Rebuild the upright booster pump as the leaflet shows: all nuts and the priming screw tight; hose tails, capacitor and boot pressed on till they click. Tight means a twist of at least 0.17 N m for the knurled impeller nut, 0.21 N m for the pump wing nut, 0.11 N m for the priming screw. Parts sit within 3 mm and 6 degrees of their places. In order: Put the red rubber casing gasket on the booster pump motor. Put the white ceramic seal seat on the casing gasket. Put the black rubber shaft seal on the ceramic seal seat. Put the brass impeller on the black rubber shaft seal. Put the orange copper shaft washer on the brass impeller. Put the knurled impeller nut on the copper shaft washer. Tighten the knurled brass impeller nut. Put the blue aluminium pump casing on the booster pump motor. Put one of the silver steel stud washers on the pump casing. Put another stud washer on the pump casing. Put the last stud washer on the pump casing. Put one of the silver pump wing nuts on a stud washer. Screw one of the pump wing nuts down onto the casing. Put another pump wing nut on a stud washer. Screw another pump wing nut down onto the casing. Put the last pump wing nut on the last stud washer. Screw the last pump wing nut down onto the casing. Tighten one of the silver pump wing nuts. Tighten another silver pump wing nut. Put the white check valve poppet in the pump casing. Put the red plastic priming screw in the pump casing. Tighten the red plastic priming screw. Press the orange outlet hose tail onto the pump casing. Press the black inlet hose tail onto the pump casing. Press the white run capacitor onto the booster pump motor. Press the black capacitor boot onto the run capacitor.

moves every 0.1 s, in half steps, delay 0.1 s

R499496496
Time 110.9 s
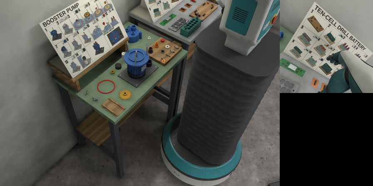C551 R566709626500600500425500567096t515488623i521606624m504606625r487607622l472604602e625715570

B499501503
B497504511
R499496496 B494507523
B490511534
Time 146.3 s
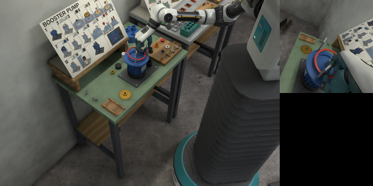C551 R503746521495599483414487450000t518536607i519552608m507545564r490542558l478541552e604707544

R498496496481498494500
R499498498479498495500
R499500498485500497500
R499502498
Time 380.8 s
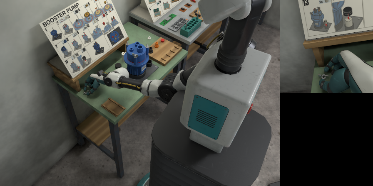C551 R429776479440571463448500585012t515528624i515566625m507544574r490540566l478539559e532714431

R508500502
R504498500
hold
hold
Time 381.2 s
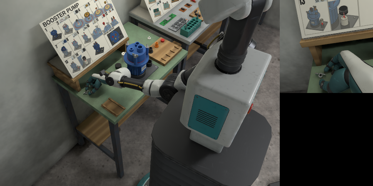C551 R431777480440571463448500585012t515528624i515566625m507544574r490540566l478539559e533715432

hold
Rt500504500i500496500
hold
Ri501495500
Rt500503500i501495500
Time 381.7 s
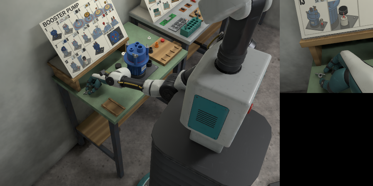C551 R431777480440571463448500585007t515531624i515562625m507544574r490540566l478539559e533715432

Rt500503500i501495500
Rt500503500i500495500
Rt500503500i500495500
Rt499503500i500495500
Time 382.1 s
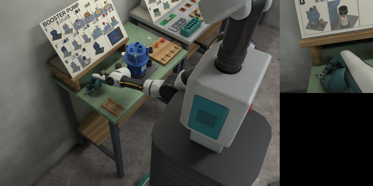C551 R431777480440571463448500585001t516534624i516556626m507544574r490540566l478539559e533715432

Rt500503501i501495500
Rt500504500
Rt500505500i500499500
Rt500504498i500495498
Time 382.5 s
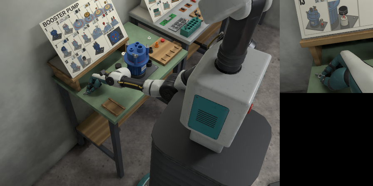C551 R431777480440571463448500585000t515537625i517553626m507544574r490540566l478539559e533715432

Rt500507498i501491497m500500497r500500497l501501498
hold
Rt501507498i502491497m500500497r500500497l501501497
R499494497m500500497r500500497
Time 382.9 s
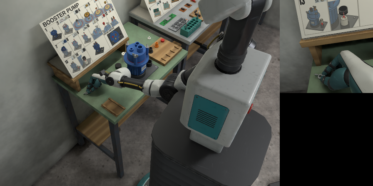C551 R431777480440571463448500585000t515538625i517552626m507544571r490540563l479540558e533715432

R501482498i501492497m500500497l500500498
R505464498m500500497r500500497l500500498
R521442502
R538426505m500500497r500501498l500501498
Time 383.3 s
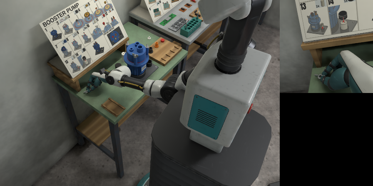C551 R432773480440571463448500585000t515538625i517551625m507544567r490540560l479540555e534716431

R556412509
R565404509
R571400510500502500500m500501499r500501498l500501499
R571400510500506500500
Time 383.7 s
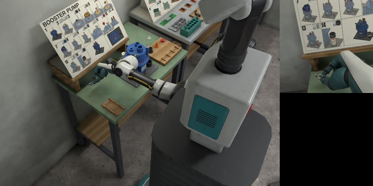C551 R442757482440571464448500585000t515538625i517551625m507544565r490541559l478541553e545722427

R569400509498510499500
R570398512498512499500
R572402517500514500500
R574408527500516500500
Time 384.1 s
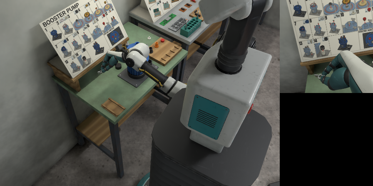C551 R456738485437571468454500589000t515538625i517551625m507545564r490542557l478542552e554725426

R574422545500516500500
R574434563500516500500
R570454581500516500500
R563470590500518500500
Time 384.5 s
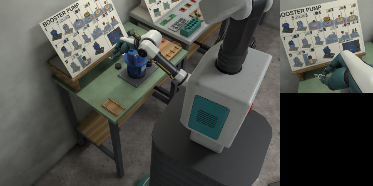C551 R470724494434571475464500593000t515538625i517551625m507545564r490542557l478542552e565725435

R558486599500518500500
R553492601500516500500
R549498595500514500500
R544500584500512500500
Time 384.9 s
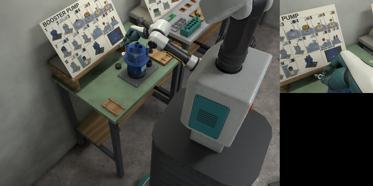C551 R481722514432571482475500597000t515538625i517551625m507545564r490542557l478542552e580719453

R529510559
R517516535500504500500t502508498i501493498
R507516512
hold
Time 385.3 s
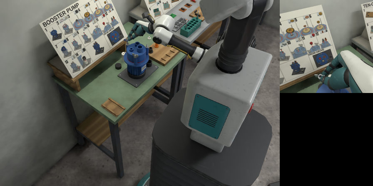C551 R486724525431571485479501598000t515538625i516552626m507545564r490542557l478542552e588713462

hold
hold
R500500500499502502500
R499504502497502505500
R500506504497500507500
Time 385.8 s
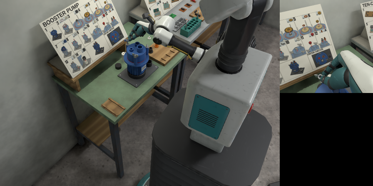C551 R487725525431570485480501598000t515538625i517551626m507545564r490542557l478542552e589713461

R500508504
R501508503498500504500
R499508497
hold
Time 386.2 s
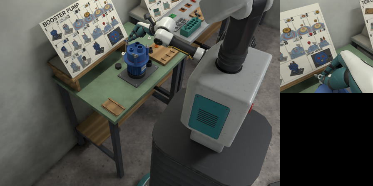C551 R487727526428568484480502598000t515538625i517551626m507545564r490542557l478542552e590713461

R499496497
hold
R498492499
hold
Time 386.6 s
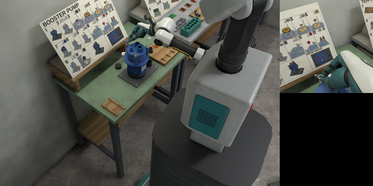C551 R487727526428567484480502598000t515538625i517551626m507545564r490542557l478542552e590713461

hold
hold
R499490497
R499484497
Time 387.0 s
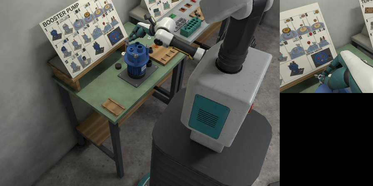C551 R487727526428567484480502598000t515538625i517551626m507545564r490542557l478542552e590713461

R499484497
hold
hold
hold
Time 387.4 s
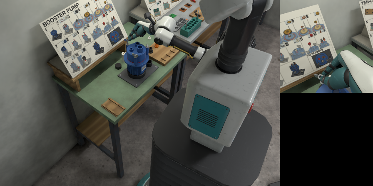C551 R487725526428567484480502598000t515538625i517551626m507545564r490542557l478542552e590712462

R499498497
R501502498
R501506498
R501508498
R499508497
R499506497
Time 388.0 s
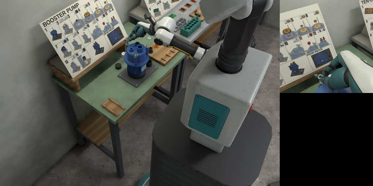C551 R487727526428567484480502598000t515538625i517551626m507545564r490542557l478542552e590713462

hold
hold
hold
R498498499
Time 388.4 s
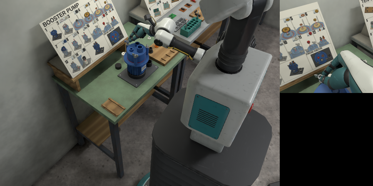C551 R487728526428567484480502598000t515538625i517551626m507545564r490542557l478542552e590713461

R496500498
R497504496
R497506496
R499510497
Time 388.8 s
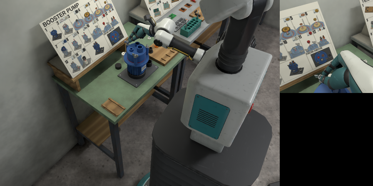C551 R487729526428567484480502598000t515538625i517551626m507545564r490542557l478542552e590713461

hold
hold
R498500499
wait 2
Rt501506498i501496499
Rt500501500i500499500
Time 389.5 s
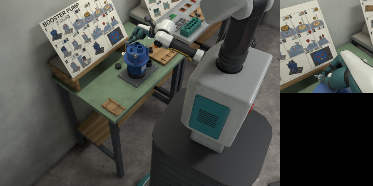C551 R487730526428567484480502598000t515537625i517552626m507545564r490542557l478542552e589714460

Rt500498500i500502500
Rt500496500i499504500
Rt500494500i499509500m500500501r500500501l500500501
Rt500483499i498523499m500499505r500499504l500500502
Rt500489499i498522499m500499507l501498505
Ri499511499l500499503
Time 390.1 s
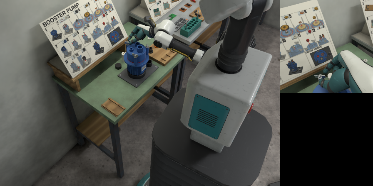C551 R487730526428567484480502598014t515525625i515566625m507544568r490541560l478542554e589714460

Rm500499504r500500502
R499496497t500501500i500497500m500500502r500500502l500500502
R499490497m500500502
R499474497501500498500r500500502
R497462496500506491500r500500502
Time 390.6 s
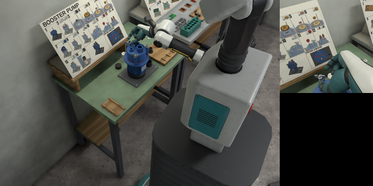C551 R487730526428567484480502598019t515523624i515571625m507543573r490541563l478540558e589714460

R492462494498518477500l500499501
R486470491496530462500r500500502
R482478491494536453500
R480484490494538448500l501500501
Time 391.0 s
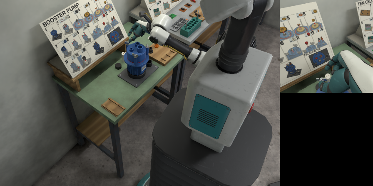C551 R486724526435576490490505599019t515523624i515571625m507543573r490541565l478539559e580716459

R478490490494540448500
R478494490494540448500
R480498490494540448500
R480502490494538448500
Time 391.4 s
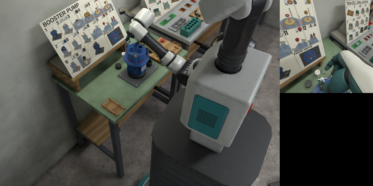C551 R483723525462592499518508598019t515523624i515571625m507543573r490541566l479539560e550715452

R483508489494538448500
R485514490494534453500
R490526493498522468500
R495532496500510487500
